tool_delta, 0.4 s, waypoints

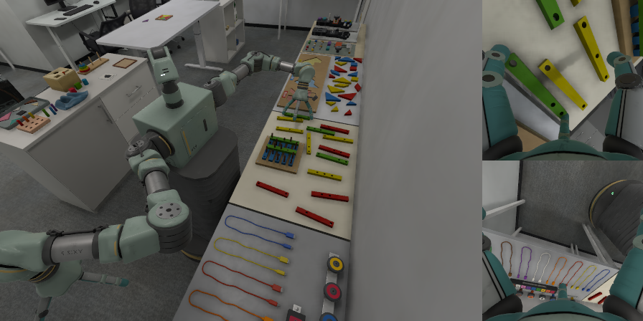R -445 640 141, 0 100 0, 49 0 87, 142, tips 0 -108 127, 96 55 129, -96 55 129. L 268 806 1018, -18 87 -47, -31 -50 -81, 142, tips 0 80 146, 81 -40 142, -80 -40 142. Base. Camera 838, -4 75 66, 100 5 0

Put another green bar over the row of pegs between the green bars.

R500500500t500499499i500500500m500500500 L500538456t500500500i483503506m516503506 B500500500
